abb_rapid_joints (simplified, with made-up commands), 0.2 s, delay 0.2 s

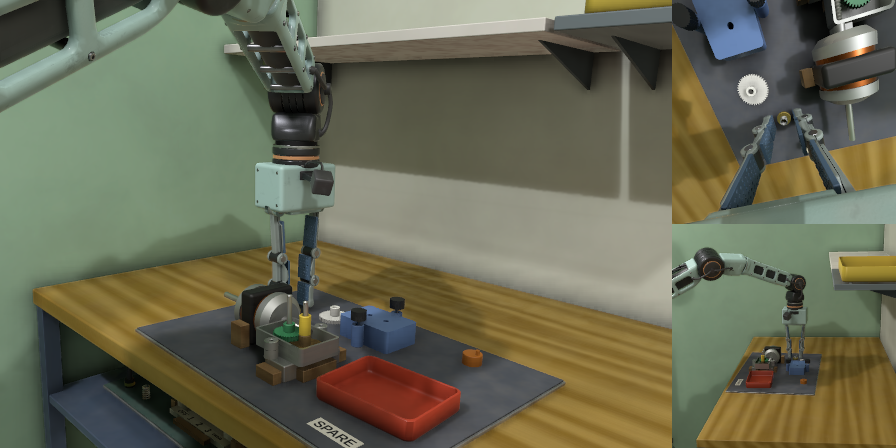R joints -16 56 24 58 -22 69 -51, 607 296 34, 0 -1 -100, -100 2 0, 29. Torso joints 302. Base. Camera 95 -313 288, 68 71 -19, 72 -69 3
MoveAbsJ [-16.0,56.5,24.0,58.1,-21.5,69.4,-51.2], v10, fine, tool0;
g_MoveTo 29.1;
Set_torso [301.5];
Set_base [0.0,0.0,0.0];

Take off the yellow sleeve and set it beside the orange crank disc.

MoveAbsJ [-15.0,50.8,25.0,57.5,-20.0,75.5,-52.3], v300, fine, tool0;
